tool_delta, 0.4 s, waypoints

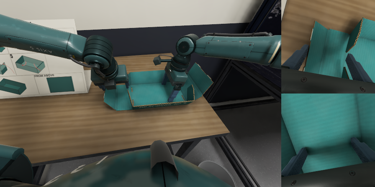R 122 361 375, -17 99 -2, -12 0 99, 100. L -104 315 349, -2 90 43, 99 -3 12, 86. Base. Head 8 46. Camera 1177, 0 71 70, 100 0 0

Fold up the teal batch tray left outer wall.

R500499510500500501501 L498494505503500502442 B499500500
